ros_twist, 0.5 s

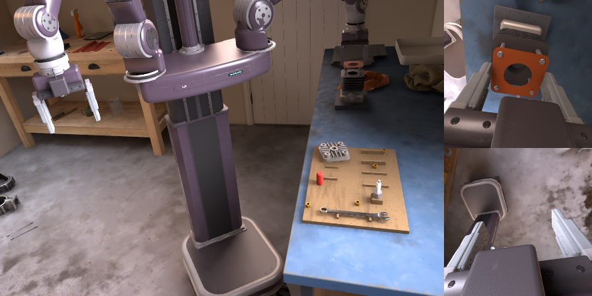R 300 -405 366, 0 0 -100, 0 -100 0, 94. L 4 638 182, 1 0 -100, 63 78 1, 73. Base. Camera 1156 -324 706, -82 26 -51, 37 92 -13

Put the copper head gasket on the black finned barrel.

right_twist: {linear: {x: 0.000, y: -0.001, z: 0.000}, angular: {x: 0.00, y: 0.00, z: 0.00}}
right_gripper: {position: 0.094}
left_twist: {linear: {x: 0.001, y: -0.002, z: -0.057}, angular: {x: 0.00, y: 0.00, z: 0.00}}
left_gripper: {position: 0.069}
cmd_vel: {linear: {x: 0.000, y: 0.000}, angular: {z: 0.000}}
